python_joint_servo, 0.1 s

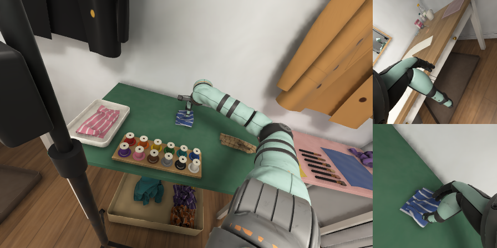R joints -3 83 22 97 76 -85 88, 473 -626 79, 2 0 -100, 57 -82 1, 44, tips 13 11 104, 17 67 105, 3 67 105. L joints 90 63 -55 95 88 -97 90, 666 220 168, 0 0 -100, -99 -16 0, 81, tips 13 10 103, 18 -89 104, 3 -89 105. Torso joints 111. Base. Head -55 30. Camera 212 -75 498, 31 -71 -63, -78 -57 26
right.servo_j([-0.057, 1.446, 0.390, 1.691, 1.321, -1.483, 1.540])
right.gripper.move(0.044)
right.move_thumb(0.013, 0.011, 0.104)
right.move_index(0.017, 0.067, 0.105)
right.move_middle(0.003, 0.067, 0.105)
left.servo_j([1.576, 1.102, -0.967, 1.654, 1.529, -1.700, 1.573])
left.gripper.move(0.081)
left.move_thumb(0.013, 0.010, 0.103)
left.move_index(0.018, -0.089, 0.104)
left.move_middle(0.003, -0.089, 0.105)
torso.move(0.111)
base.move(0.000, 0.000, 0.000)
head.move(-0.961, 0.522)

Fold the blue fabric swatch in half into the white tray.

right.servo_j([-0.039, 1.467, 0.359, 1.688, 1.348, -1.518, 1.606])
right.gripper.move(0.045)
right.move_thumb(0.012, 0.010, 0.104)
right.move_index(0.017, 0.068, 0.105)
right.move_middle(0.004, 0.068, 0.105)
